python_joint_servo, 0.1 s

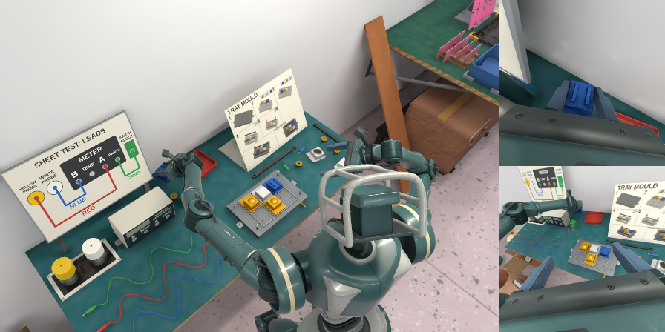R joints 73 49 -27 139 -91 84 34, 356 -96 372, 52 66 -54, 78 -63 -1, 110. L joints 88 28 -113 45 -128 52 84, 738 404 90, 59 50 -63, 65 -76 1, 46. Torso joints 400. Base. Camera -323 498 1362, 58 -26 -77, -37 -93 4
right.servo_j([1.281, 0.847, -0.464, 2.418, -1.596, 1.467, 0.590])
right.gripper.move(0.110)
left.servo_j([1.542, 0.483, -1.980, 0.792, -2.231, 0.911, 1.459])
left.gripper.move(0.046)
torso.move(0.400)
base.move(0.000, 0.000, 0.000)

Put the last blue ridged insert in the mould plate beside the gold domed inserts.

right.servo_j([1.279, 0.849, -0.464, 2.420, -1.597, 1.465, 0.590])
left.servo_j([1.646, 0.569, -2.003, 1.053, -2.261, 1.028, 1.532])
left.gripper.move(0.037)
